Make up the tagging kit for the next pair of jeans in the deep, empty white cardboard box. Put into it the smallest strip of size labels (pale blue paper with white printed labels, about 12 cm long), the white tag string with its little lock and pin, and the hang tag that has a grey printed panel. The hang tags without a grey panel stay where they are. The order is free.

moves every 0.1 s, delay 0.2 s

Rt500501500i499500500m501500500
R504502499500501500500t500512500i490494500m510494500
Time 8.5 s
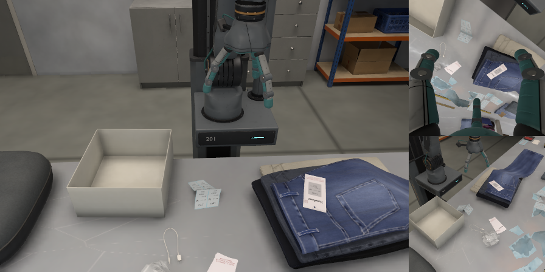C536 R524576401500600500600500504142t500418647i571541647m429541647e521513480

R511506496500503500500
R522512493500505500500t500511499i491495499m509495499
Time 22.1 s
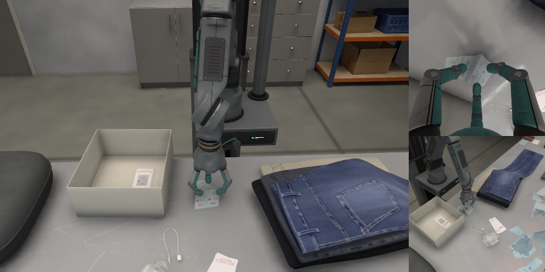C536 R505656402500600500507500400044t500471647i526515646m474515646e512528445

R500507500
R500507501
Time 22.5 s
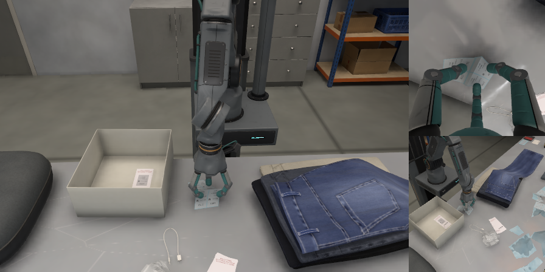C536 R506659402500600500507500400044t500471647i526515646m474515646e512530444

R500507500
R500507500
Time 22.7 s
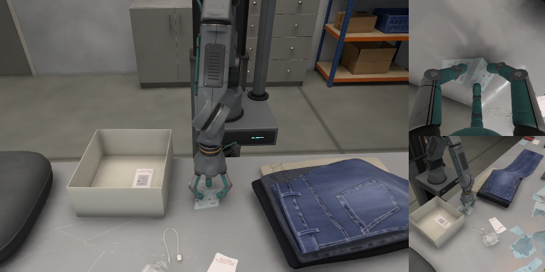C536 R506660402500600500507500400044t500471647i526515646m474515646e511531443

R500507501
R500507501
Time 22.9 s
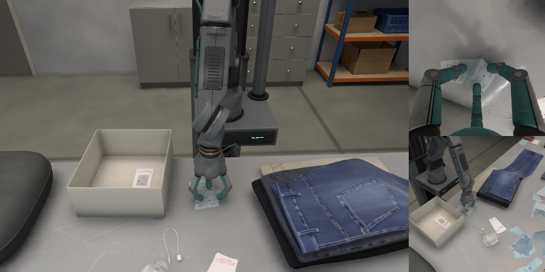C536 R506661402500600500507500400044t500471647i526515646m474515646e511531442

R500499500
Ri500500501m500500501
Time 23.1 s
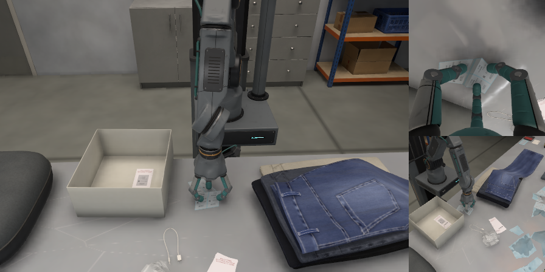C536 R506662402500600500507500400044t500471646i526515646m474515646e511531441

Rt500499501
hold
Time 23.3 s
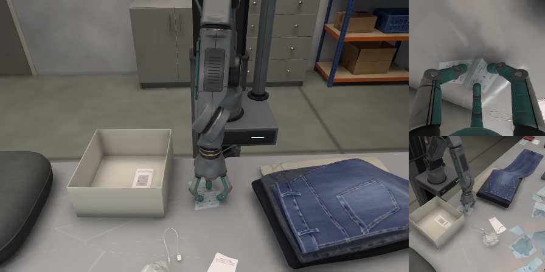C536 R506662402500600500507500400044t500471646i526515646m474515646e511531442

Ri500501501m500500501
hold
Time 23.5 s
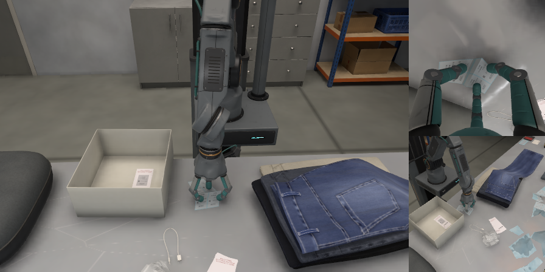C536 R506661402500600500507500400044t500470647i526515647m474515647e511531442

Rt500506500i495498500m505497500
R499501501i495497500
Rt500506499i494497499m506497499
Rt500506499i494497499m506497499
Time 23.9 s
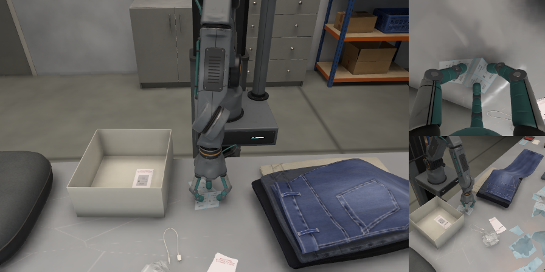C536 R506661402500600500507500400040t500473647i524514647m475514647e511531442

Rt500506500i495497500m505497500
Rm505498500
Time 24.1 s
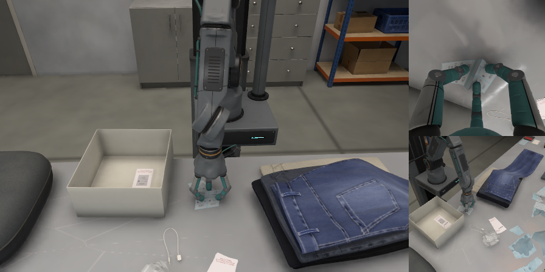C536 R506661402500600500507500400034t500476647i522513647m478512647e511531442

Rt500504500i495497500m505498500
Rt500505500i494497500m506497500
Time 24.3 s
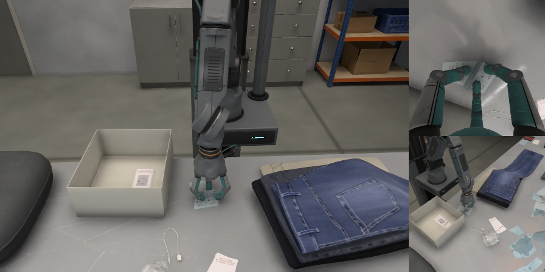C536 R506661402500600500507500400028t500480647i520511647m480511647e511531442

Rt500505500m505497500
Rt500505500i498500499m506497499
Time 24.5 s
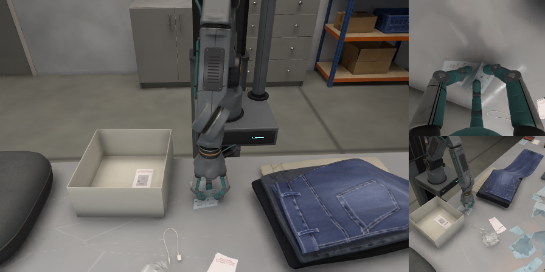C536 R506661402500600500507500400024t500482647i519510647m482510647e511531442

Rt500505500m503499499
R500502501t500505500
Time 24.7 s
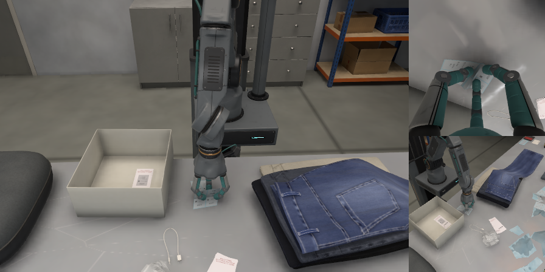C536 R506661402500600500507500400021t500485647i519510648m482509648e511531442

Rt500506500
Rt500506499
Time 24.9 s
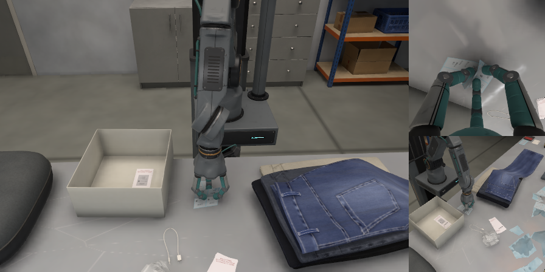C536 R505661402500600500507500400017t500488647i517510647m484509647e511531442

Rt500502499i498499500m503498499
Rt500506496i492495496m510493495
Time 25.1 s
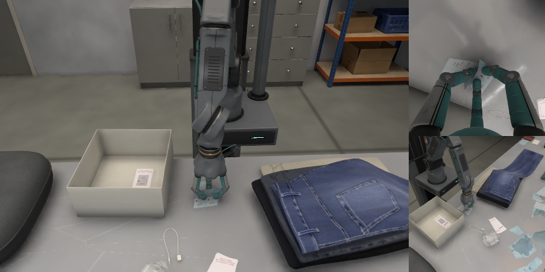C536 R506661402500600500507500400016t500490647i517510646m484510647e511531442

Rt500511494i486492493m516490492
Rt500513493i484491491m518489490
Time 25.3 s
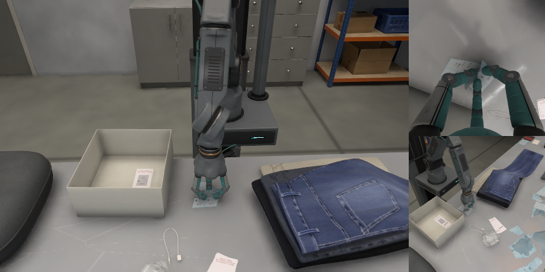C536 R506661402500600500507500400015t500491647i516509646m484510647e511531442

R500499500t500511494i487491493
R500497500
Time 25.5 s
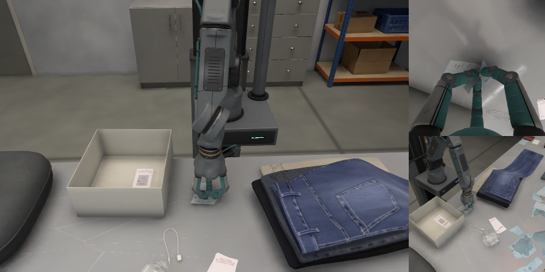C536 R506662402500600500507500400006t500494645i511508644m490508645e511531442

R500494500
R500489500t500511494
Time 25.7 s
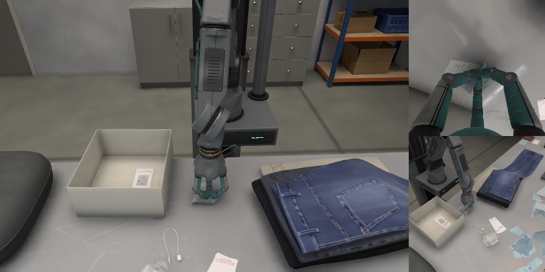C536 R506662402500600500507500400005t500494645i510508644m491508645e511531442

R500482500
R500475500
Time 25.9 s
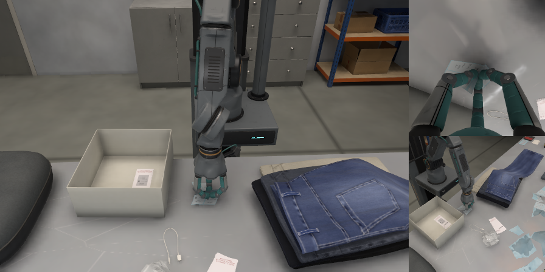C536 R506661402500600500507500400002t500494645i506507643m492508645e511530443

R499469500
R499467501t500512494
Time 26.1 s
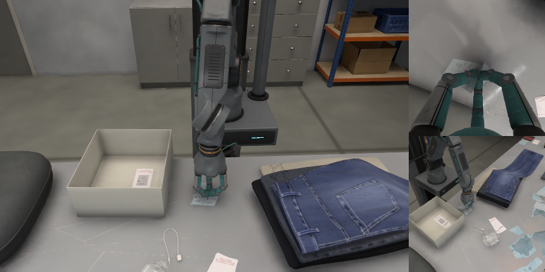C536 R506658402500600500507500400001t500494645i505507643m493508644e512529445

R499470501
R500479500
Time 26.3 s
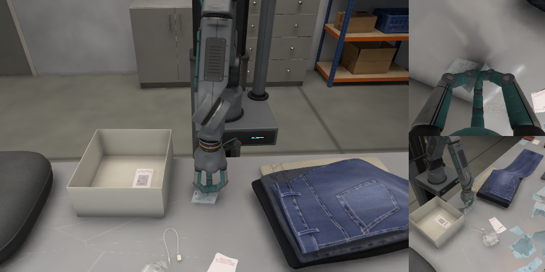C536 R506653402500600500507500400001t500494645i505507643m493508644e512526449

R500489500i494492495
hold
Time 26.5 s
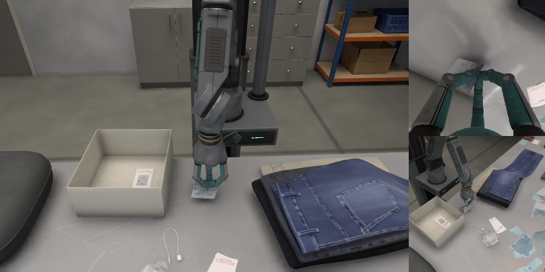C536 R506648402500600500507500400001t500494646i505507642m493508644e513524452

hold
hold
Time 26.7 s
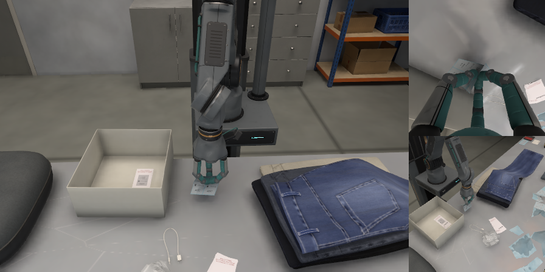C536 R506647402500600500507500400001t500494646i505507642m494508644e513524452

hold
hold
R500500500
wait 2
R500488500
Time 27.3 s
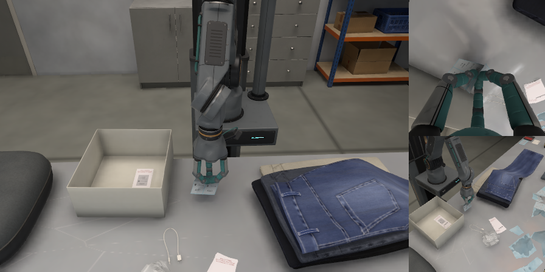C536 R506647402500600500507500400001t500494646i505507642m494508644e513524452

R500475500
R499457501500501500500
R496446501500502500500
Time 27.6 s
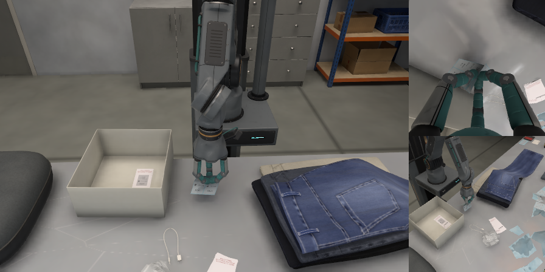C536 R506645402500600500507500400001t500494646i505507642m494508644e513523454

R485441504500503500500
R472443508500503500500
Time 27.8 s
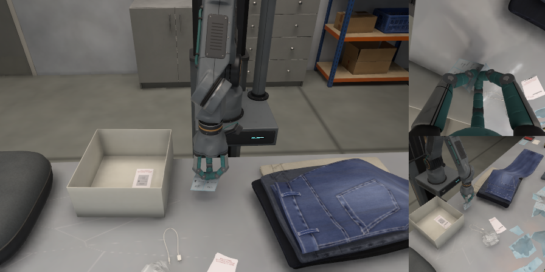C536 R506639402500600500506500400001t500494646i505507642m494508644e514520459

R455456512501503500500
R442472516501503500500
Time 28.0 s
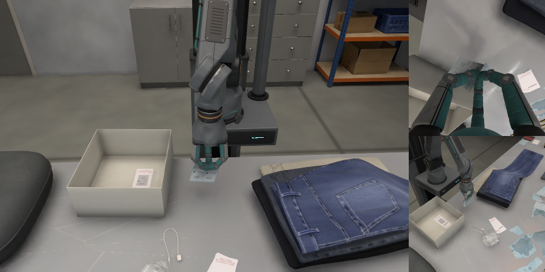C536 R503629402500600500505500400001t500494646i505507642m494508644e513518465

R433486518501504500500
R429494519500504500500
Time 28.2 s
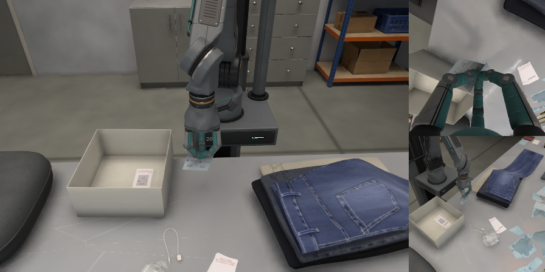C536 R496622404500600500503500400001t500494646i505507642m493508644e511517469

R428498519500504500500
R427500520500504500500
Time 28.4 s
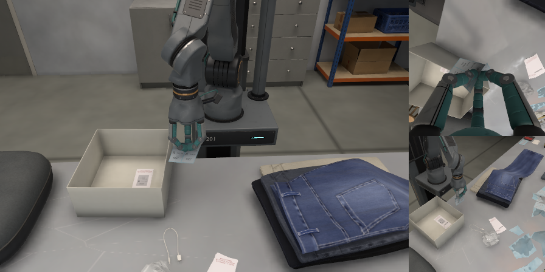C536 R486620407500600500501500400001t500494646i505507642m493508644e507517470

R427500520
R427501520500503501500
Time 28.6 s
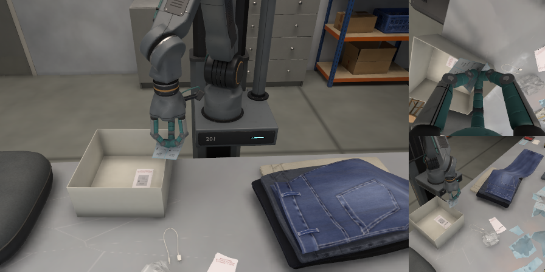C536 R474620410501600500499500400001t500494646i505507642m493508644e503517470

R430508519501504501500
R434518518501504501500
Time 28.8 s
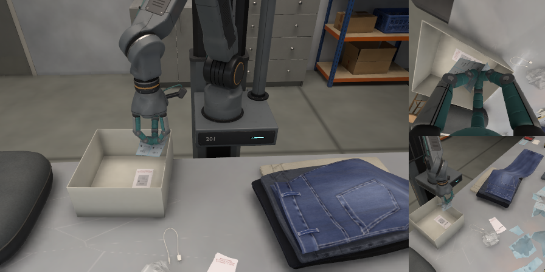C536 R463620413501600500497500400001t500494646i505507642m493508644e498518470

R447536514500504501500
R462551510500503501500
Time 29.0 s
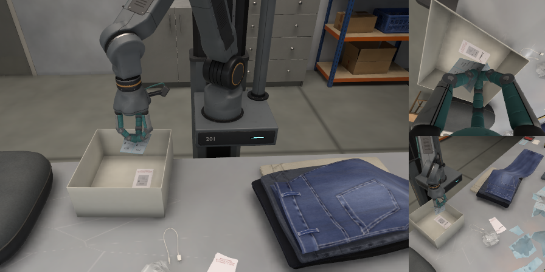C536 R452621416501600500495500400001t500494646i505507642m493508644e493520469

R479563506500503501500
R491568503
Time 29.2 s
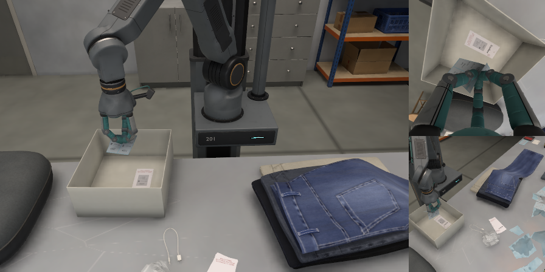C536 R443627418501600500493500400001t500494646i505507642m493508644e487523466

R498564502500502501500
R500556501
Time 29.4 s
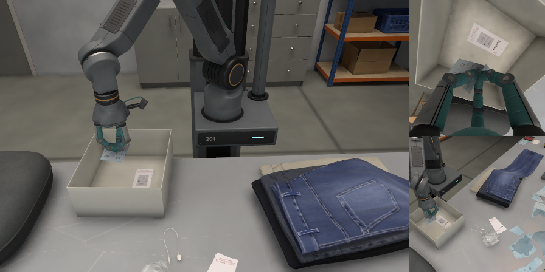C536 R439637419501600500492500400001t500494646i505507642m493508644e482527462

R501543501
R501532501
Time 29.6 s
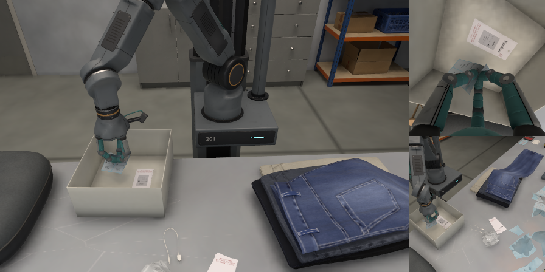C536 R439648419501600500491501400001t500494646i505507642m493508644e478531459

R501519500
hold
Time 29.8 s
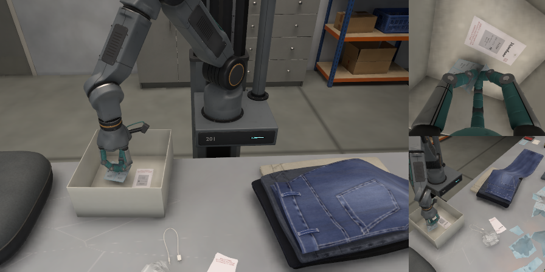C536 R439655420500600500490500400001t500494646i505507642m493508644e475534456

hold
hold
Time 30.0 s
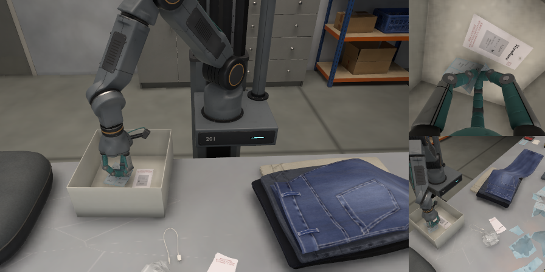C536 R439658420500600500490500400001t500494646i505507642m493508644e475535455

hold
R500498500i494493496
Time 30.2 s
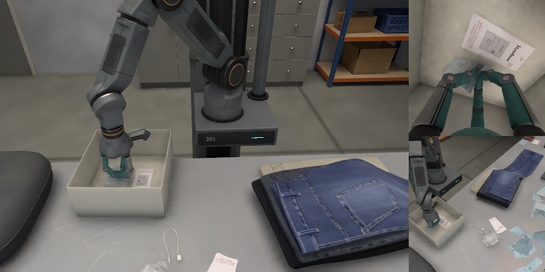C536 R439658420500600500490500400001t500494646i505507642m493508644e474535455

Rt500506496i498495498m506493496
R500497500t500495499i506500502m497498500
R500497500t500487501i511503504m490502502
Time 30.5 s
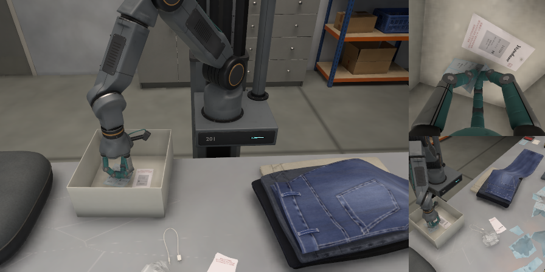C536 R439658420500600500490500400001t500494646i505507643m493508644e475535455

R500496500t500487500i513504504m489503502
R500494500t500490501i509503503m491504502
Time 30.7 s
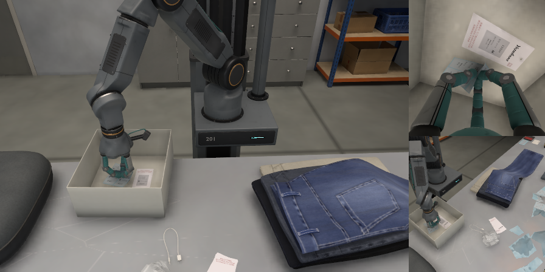C536 R439658420500600500490500400007t500489646i509507644m491506645e475535455

R500490501t500497500i504501501m496502501
R501485501
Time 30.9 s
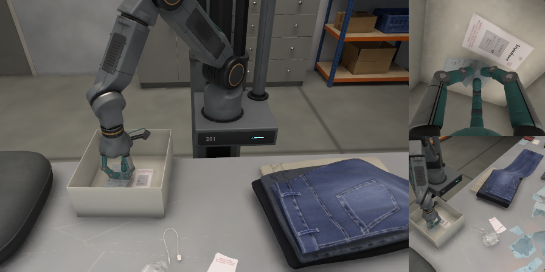C536 R439657419500600500490500400023t500480646i516510646m484509646e475534456

R501476500
R502467497500499500500
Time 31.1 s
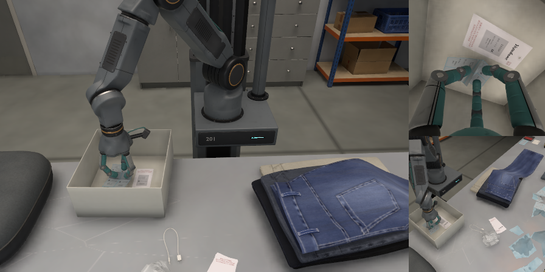C536 R439655420500600500490500400025t500480646i517510647m482510647e476533456

R506456491500495500500
R511449483500490500500
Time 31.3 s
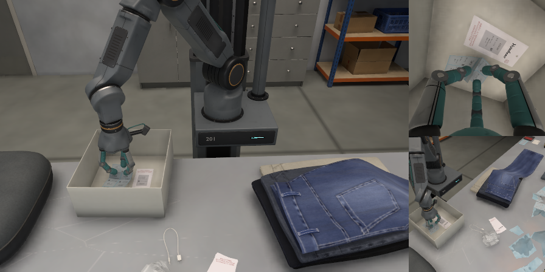C536 R439651419500600500490500400024t500480646i517510647m482510647e478531458

R520449471500486500500
R528455460500485500500
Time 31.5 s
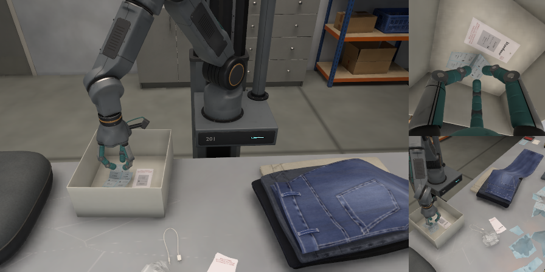C536 R440643417500600500495500400024t500480646i517510647m482510647e481529460

R535465450500484499500
R540476444500483499500
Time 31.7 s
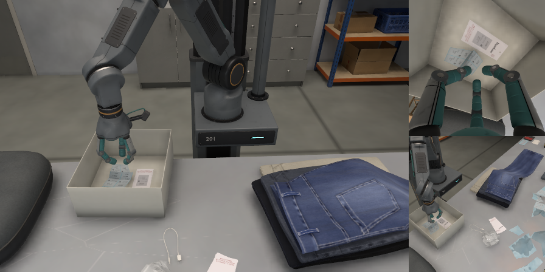C536 R444635412500600500503500400024t500480646i517510647m482510647e485527460

R542486441500483499500
R543492439500483500500
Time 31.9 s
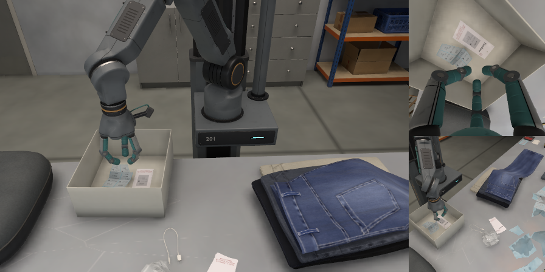C536 R450631403500600500512500401024t500480646i517510647m482510647e489527457

R543497439500483500500
R543499438499482500500
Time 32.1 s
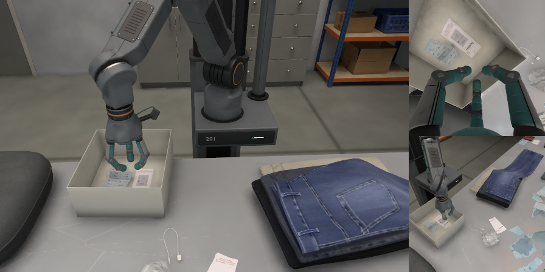C536 R457629394500600501521501402024t500480646i517510647m482510647e491528453

R543501438499482500500
R543504439499483499500
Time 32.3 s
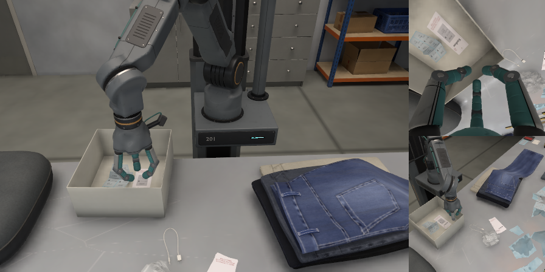C536 R463629384500600501530501405024t500480646i517510647m482510647e494531447

R543509440499483499500
R542517442499483499500
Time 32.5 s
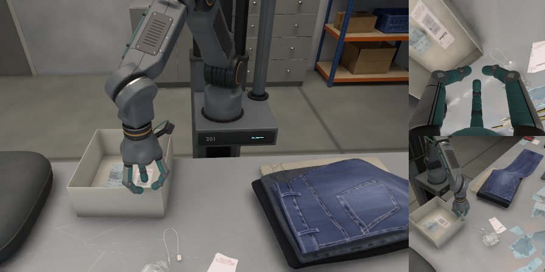C536 R470630374500600501540501408024t500480646i517510647m482510647e496535441

R538529447499483500500
R532540455499483500500
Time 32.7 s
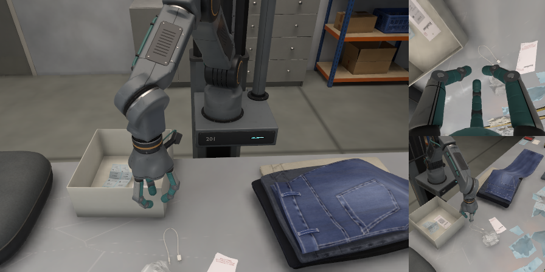C536 R477632364500600501548500412024t500480646i517510647m482510647e499540434

R523546467499483500500
R515546479499484500500
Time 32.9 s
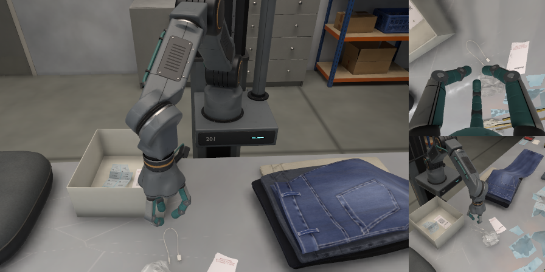C536 R483637356500600501556500417024t500480646i517510647m482510647e501547427

R508539489
R504530496500494500500
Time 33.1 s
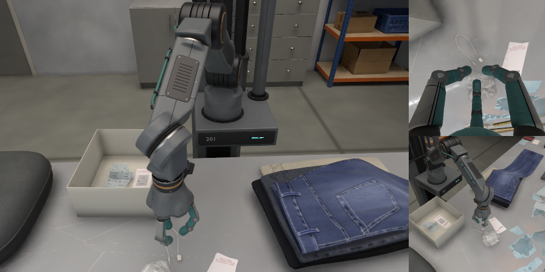C536 R486645352500600500563500423024t500480646i517510647m482510647e502552423

R501519499
hold
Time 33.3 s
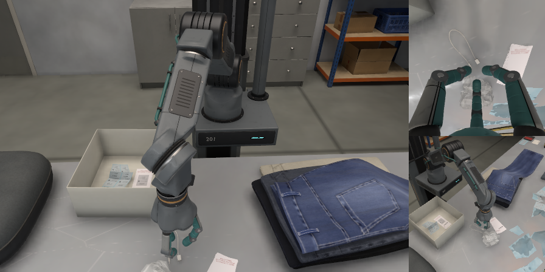C536 R486651351500600500567500426024t500480646i517510647m482510647e502555421

R500503501
hold
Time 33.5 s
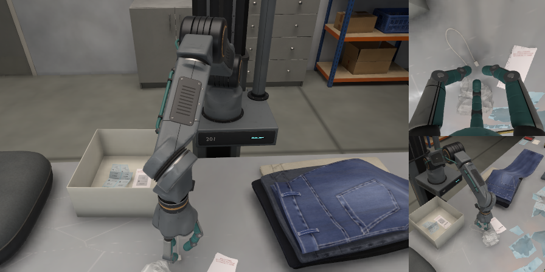C536 R486653351500600501567500426024t500480646i517510647m482510647e502556420

hold
hold
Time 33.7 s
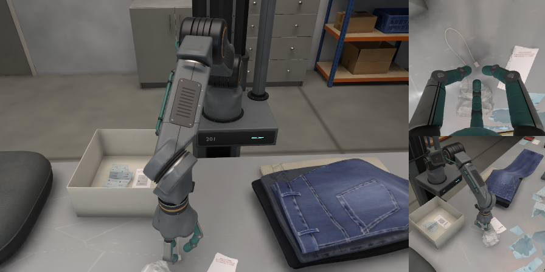C536 R487653351500600501567500426024t500480646i517510647m482510647e502557420

hold
hold
R500498501
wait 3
